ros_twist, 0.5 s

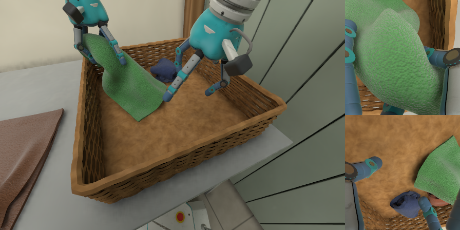R 394 -82 133, 20 21 -96, 69 67 29, 70, tips 0 -42 123, 96 0 108, 0 41 123, -96 0 109. L 538 150 139, -1 0 -100, -79 62 1, 7, tips 0 34 122, 75 0 122, 0 13 118, -76 0 122. Base. Head -6 49. Camera 155 -8 291, 66 -7 -75, -10 -99 0

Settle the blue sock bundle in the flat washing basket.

right_twist: {linear: {x: 0.016, y: 0.029, z: -0.023}, angular: {x: 0.11, y: -0.11, z: 0.49}}
right_gripper: {position: 0.055}
right_thumb: {thumb_x: 0.000, thumb_y: 0.007, thumb_z: 0.001}
right_index: {index_x: 0.000, index_y: 0.000, index_z: 0.000}
right_middle: {middle_x: 0.000, middle_y: -0.003, middle_z: 0.000}
right_ring: {ring_x: -0.001, ring_y: 0.000, ring_z: 0.000}
left_twist: {linear: {x: 0.010, y: 0.027, z: 0.033}, angular: {x: 0.01, y: -0.01, z: 0.10}}
left_gripper: {position: 0.000}
left_thumb: {thumb_x: 0.000, thumb_y: 0.000, thumb_z: 0.000}
left_index: {index_x: 0.000, index_y: 0.000, index_z: 0.000}
left_middle: {middle_x: 0.000, middle_y: 0.000, middle_z: 0.000}
left_ring: {ring_x: 0.000, ring_y: 0.000, ring_z: 0.000}
cmd_vel: {linear: {x: 0.000, y: 0.000}, angular: {z: 0.000}}
head: {pan: 0.00, tilt: 0.00}
